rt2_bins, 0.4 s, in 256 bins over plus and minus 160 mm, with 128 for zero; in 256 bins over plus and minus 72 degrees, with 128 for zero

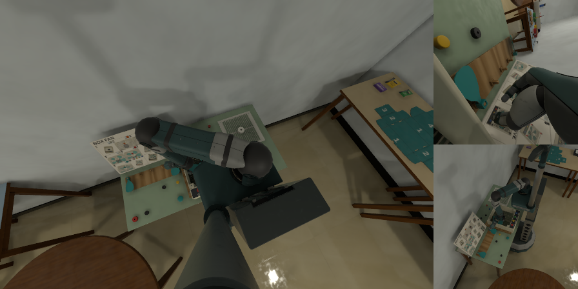R 337 345 827, 54 -1 -84, 2 100 0, 13, tips 15 27 124, 15 67 125, 6 43 74. Base. Camera -8 153 1791, 34 -13 -93, -37 -93 0

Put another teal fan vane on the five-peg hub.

0 130 130 120 128 128 128 220 128 128 128 128 128 128 128 128 128 128 128 128
